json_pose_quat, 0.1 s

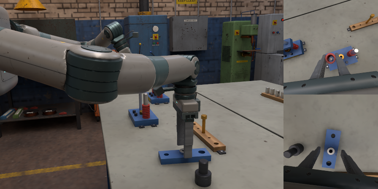R 685 -284 41, 0 0 -100, 13 99 0, 78. L 647 184 184, 44 -8 -89, -18 -98 0, 34. Base. Camera 406 -967 398, 20 95 -24, 98 -22 -3
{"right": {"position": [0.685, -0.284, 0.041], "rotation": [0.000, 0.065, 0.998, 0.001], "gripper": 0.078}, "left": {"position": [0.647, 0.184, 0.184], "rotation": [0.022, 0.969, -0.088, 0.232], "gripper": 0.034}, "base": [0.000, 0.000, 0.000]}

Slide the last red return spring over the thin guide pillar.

{"right": {"position": [0.685, -0.284, 0.017], "rotation": [0.001, 0.065, 0.998, 0.001]}, "left": {"position": [0.647, 0.185, 0.164], "rotation": [0.022, 0.968, -0.088, 0.232], "gripper": 0.024}}
